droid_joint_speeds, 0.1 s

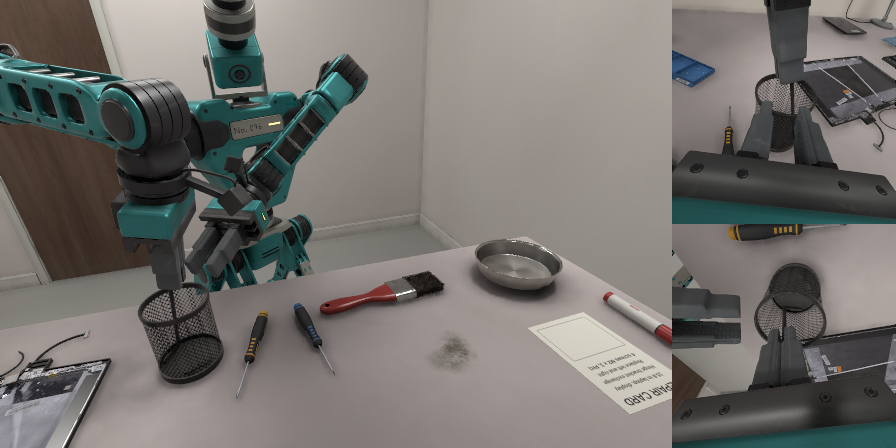R joints -45 127 39 87 -61 95 -28, 424 -387 143, -25 -4 -97, 72 -67 -16, 5. L joints 112 -22 -120 86 6 -29 -54, 396 -330 123, 40 -85 -34, -91 -43 0, 27. Torso joints 139. Camera 846 -504 369, -64 65 -41, 73 68 -7

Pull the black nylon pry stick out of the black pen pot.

[0.10, -0.09, -0.01, 0.06, -0.02, -0.03, 0.06, 1.00, 0.00, -0.01, 0.00, 0.00, 0.01, 0.00, 0.00, 0.72, 0.000]
